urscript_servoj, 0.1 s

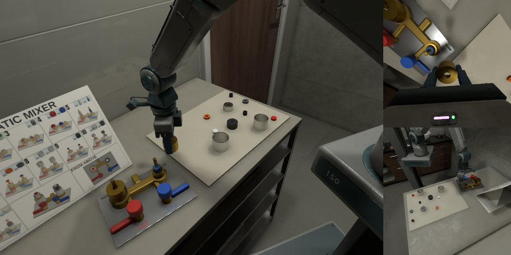R joints 31 48 -14 94 18 39 -35, 477 -365 114, 1 0 -100, -34 -94 0, 45. Torso joints 605. Base. Camera 542 142 571, -21 -76 -62, -94 32 -8
servoj([0.5449, 0.8361, -0.2513, 1.6473, 0.3077, 0.6871, -0.6032])
rq_move(152)
set_torso([0.605])
set_base([0.000, 0.000, 0.0000])

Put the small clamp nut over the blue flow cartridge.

servoj([0.4861, 0.8232, -0.2520, 1.5844, 0.2821, 0.7602, -0.6659])
rq_move(175)
set_base([0.000, 0.000, -0.0002])
